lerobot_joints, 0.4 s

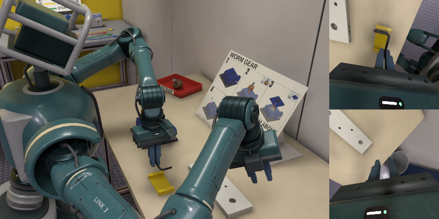R joints 96 79 -70 112 -91 91 -27, 449 -376 185, 42 4 -90, 79 -51 35, 22. L joints 114 -2 -99 105 -69 73 12, 291 -100 84, 0 -4 -100, -100 0 0, 5. Torso joints 313. Base. Camera 28 -831 666, 33 82 -47, 92 -38 -2
{"right_j1.pos": 95.5, "right_j2.pos": 79.0, "right_j3.pos": -70.0, "right_j4.pos": 112.4, "right_j5.pos": -91.0, "right_j6.pos": 90.8, "right_j7.pos": -26.7, "right_grip.pos": 20, "left_j1.pos": 113.7, "left_j2.pos": -2.1, "left_j3.pos": -98.8, "left_j4.pos": 104.5, "left_j5.pos": -69.3, "left_j6.pos": 73.5, "left_j7.pos": 12.4, "left_grip.pos": 4, "t1.pos": 313.2, "forward.pos": 0.0, "left.pos": 0.0, "turn_left.pos": 0.0}

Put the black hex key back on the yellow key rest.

{"right_j1.pos": 95.0, "right_j2.pos": 79.6, "right_j3.pos": -70.0, "right_j4.pos": 111.7, "right_j5.pos": -93.2, "right_j6.pos": 90.3, "right_j7.pos": -23.8, "right_grip.pos": 20, "left_j1.pos": 111.5, "left_j2.pos": -5.5, "left_j3.pos": -102.2, "left_j4.pos": 103.0, "left_j5.pos": -71.5, "left_j6.pos": 72.6, "left_j7.pos": 13.4, "left_grip.pos": 0, "t1.pos": 313.2, "forward.pos": 0.0, "left.pos": 0.0, "turn_left.pos": 0.0}
